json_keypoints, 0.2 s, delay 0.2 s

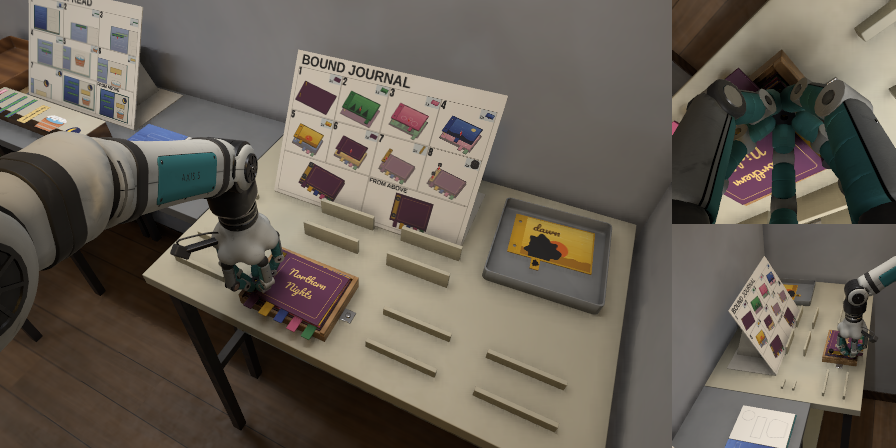R 531 374 51, 0 -1 -100, 94 34 0, 12, tips 0 -15 146, 12 -9 146, 8 12 146, -8 11 146, -14 -5 146. Base. Camera 346 -121 703, 41 56 -72, 78 -62 -3
{"arm": {"points": [530.6, 375.0, 171.3, 515.8, 368.7, 51.3, 546.4, 379.6, 51.3], "thumb": [0.0, -14.6, 145.9], "index": [11.9, -8.7, 146.0], "middle": [8.1, 11.9, 146.2], "ring": [-8.4, 11.0, 146.4], "little": [-14.1, -4.6, 145.9]}, "base": [0.0, 0.0, 0.000]}

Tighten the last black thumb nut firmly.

{"arm": {"points": [530.3, 374.5, 172.0, 522.1, 379.6, 52.0, 539.6, 370.1, 52.0], "thumb": [0.0, -8.6, 142.9], "index": [2.9, -5.7, 140.9], "middle": [3.0, 5.9, 142.2], "ring": [-1.6, 4.4, 141.4], "little": [-6.9, -2.4, 142.2]}}
